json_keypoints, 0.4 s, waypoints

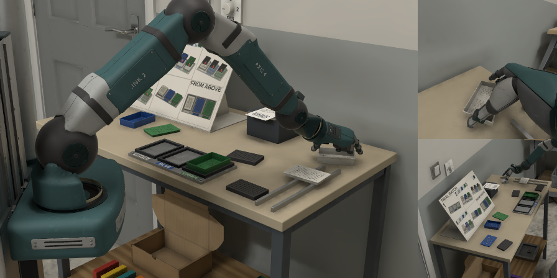R 690 341 30, 20 66 -73, 96 -29 0, 72, tips 15 -12 123, 15 106 124, 6 43 74. Base. Camera 248 -1015 581, 7 93 -35, 100 -8 0
{"arm": {"points": [666.5, 262.1, 117.6, 646.6, 353.9, 30.0, 734.3, 327.6, 30.4], "thumb": [15.3, -12.0, 123.1], "index": [15.1, 105.8, 123.6], "middle": [6.2, 43.4, 74.3]}, "base": [0.0, 0.0, 0.000]}

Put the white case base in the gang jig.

{"arm": {"points": [666.5, 262.3, 109.5, 647.7, 353.7, 21.8, 733.3, 328.0, 22.2], "thumb": [15.3, -7.6, 123.6], "index": [15.1, 100.9, 124.8], "middle": [6.3, 43.4, 73.8]}, "base": [-0.2, 0.0, 0.000]}
